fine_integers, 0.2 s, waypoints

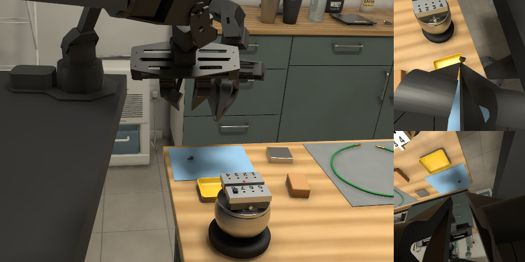R 338 -88 213, 5 53 -85, -100 3 -5, 19. L 403 9 147, -15 -58 -80, -91 40 -12, 2. Camera 309 -712 473, 7 89 -44, 100 -5 5
33773,-8848,21282,-18761,18994,4887,1886,40262,861,14743,13864,-22140,6026,150

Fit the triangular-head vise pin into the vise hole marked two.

34347,-7531,19856,-19660,16089,4049,1887,37877,-514,15805,15920,-19311,5772,56
